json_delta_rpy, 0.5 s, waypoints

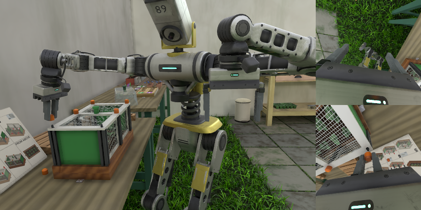R 526 -245 249, 7 -22 -97, 95 30 0, 21. L 350 361 292, 0 0 -100, 50 -87 0, 110. Base. Camera 877 557 457, -75 -62 -23, -63 78 -5

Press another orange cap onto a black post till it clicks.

{"right": {"position": {"x": 1.1, "y": 1.9, "z": -4.0}, "rotation": {"roll": 0.1, "pitch": -0.1, "yaw": 0.0}, "grip": 0.00}, "left": {"position": {"x": -0.1, "y": -0.2, "z": 0.2}}, "base": {"forward": -0.3, "left": -0.1, "turn_left": 0.0}}
